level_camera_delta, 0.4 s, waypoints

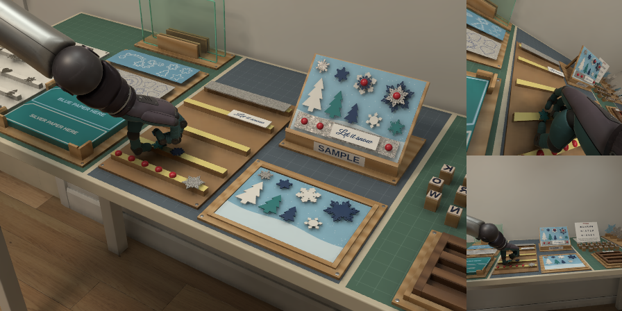R -146 636 919, 5 100 2, 89 -6 46, 16, tips 17 25 107, 17 68 107, 6 44 74, -10 40 66, -22 39 60. Base. Camera 644, -1 58 81, 100 2 0

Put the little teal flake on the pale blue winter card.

R500500500500500500490t500505500i501491501m500500500r500500500l500501500 B500500500
